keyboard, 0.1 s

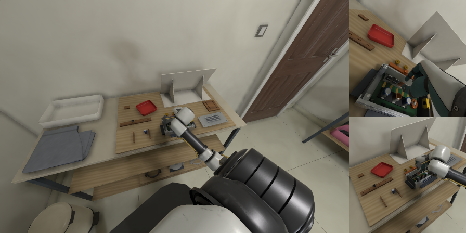R 18 584 521, -3 98 17, -20 -17 96, 3, tips 15 34 124, 16 60 126, 6 43 74, -10 40 66, -22 39 60. Base. Head -39 45. Camera 658, 1 73 68, 100 -2 0

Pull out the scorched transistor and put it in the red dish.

-
